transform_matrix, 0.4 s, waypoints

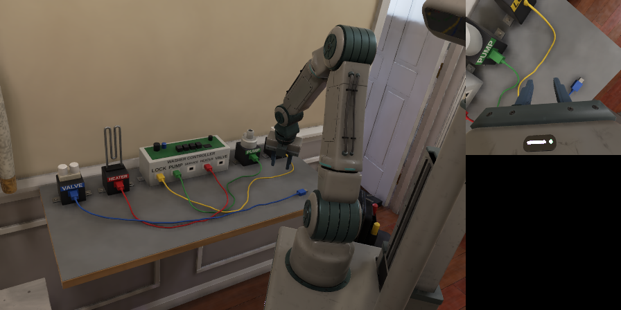R 206 -425 83, -2 -27 -96, -100 9 -1, 41. Base. Camera 186 769 779, 14 -85 -50, -97 -21 10
matrix: -0.090 -0.996 -0.016 0.206 -0.960 0.091 -0.266 -0.425 0.266 -0.009 -0.964 0.083; gripper: 0.041
base: 0.000 0.000 0.000

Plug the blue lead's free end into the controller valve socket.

matrix: -0.538 -0.827 -0.162 0.141 -0.792 0.562 -0.239 -0.382 0.289 0.000 -0.957 0.073
